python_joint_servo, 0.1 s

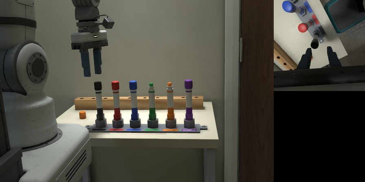R joints 12 2 135 -1 43 106, 384 -69 188, 0 -1 -100, -89 45 0, 37. Torso joints 536. Base. Camera -590 -374 353, 96 17 -23, 16 -99 -5
arm.servo_j([0.205, 0.031, 2.355, -0.009, 0.758, 1.844])
arm.gripper.move(0.037)
torso.move(0.536)
base.move(0.000, 0.000, 0.000)

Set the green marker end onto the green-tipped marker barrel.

arm.servo_j([0.046, 0.074, 2.422, -0.011, 0.646, 1.595])
